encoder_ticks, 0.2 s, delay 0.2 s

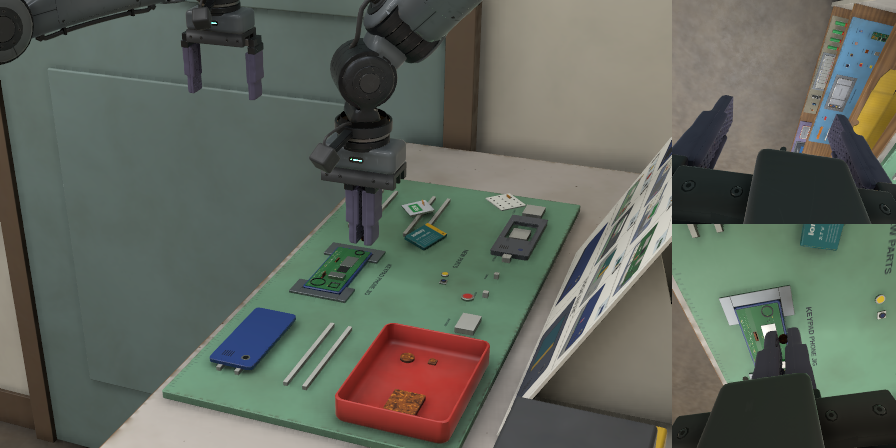R joints 33 72 -92 123 -43 -41 122, 187 -317 59, 0 0 -100, 0 -100 0, 9. L joints 14 -8 -27 86 -2 -101 30, 463 17 127, 0 0 -100, 0 -100 0, 94. Torso joints 622. Base. Camera -965 -754 661, 83 34 -43, 37 -93 -2
2423,2872,998,3446,1563,1581,3439,9,2203,1962,1741,3021,2028,898,2386,94,622,0,0,2048

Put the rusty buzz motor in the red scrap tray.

2310,3042,931,3472,1836,1638,3208,6,2203,1963,1740,3021,2028,899,2386,94,622,0,0,2048
